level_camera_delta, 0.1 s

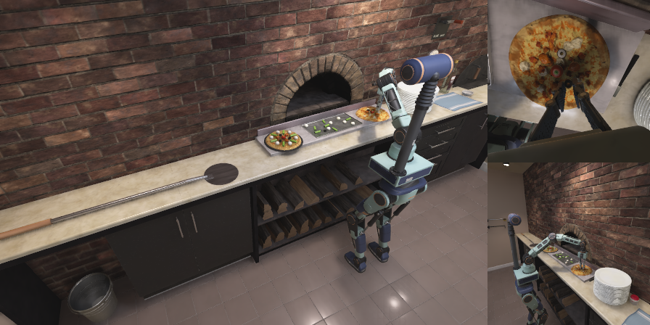R 1009 966 1938, 0 100 -1, 61 1 79, 18. Base. Camera 1030, -3 60 80, 100 5 0

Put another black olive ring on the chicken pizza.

R506520499500499499498 B500500500
